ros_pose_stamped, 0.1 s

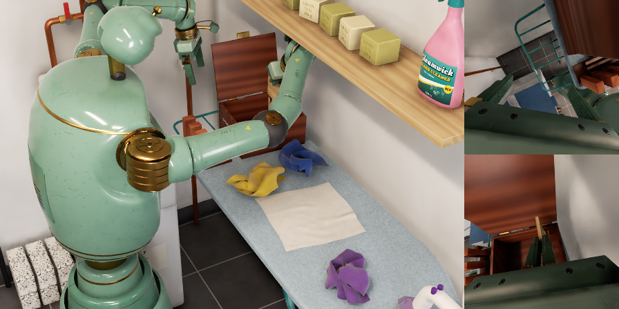R 602 122 1048, 1 66 -75, 100 -3 -1, 5. L 418 311 1031, 14 -10 -98, -57 -82 0, 110. Base. Camera -237 -1411 2016, 33 74 -58, 91 -42 -1
right_pose: {position: {x: 0.6017, y: 0.1220, z: 1.0485}, orientation: {x: -0.672, y: -0.650, z: -0.253, w: 0.250}}
right_gripper: {position: 0.0051}
left_pose: {position: {x: 0.4182, y: 0.3106, z: 1.0312}, orientation: {x: 0.950, y: -0.299, z: 0.085, w: 0.028}}
left_gripper: {position: 0.1100}
base: {forward: 0.0000, left: 0.0000, turn_left: 0.000}

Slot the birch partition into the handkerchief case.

right_pose: {position: {x: 0.6085, y: 0.1236, z: 1.0478}, orientation: {x: -0.672, y: -0.650, z: -0.255, w: 0.249}}
right_gripper: {position: 0.0000}
left_pose: {position: {x: 0.4182, y: 0.3104, z: 1.0313}, orientation: {x: 0.950, y: -0.299, z: 0.085, w: 0.029}}
base: {forward: 0.0003, left: -0.0001, turn_left: 0.000}
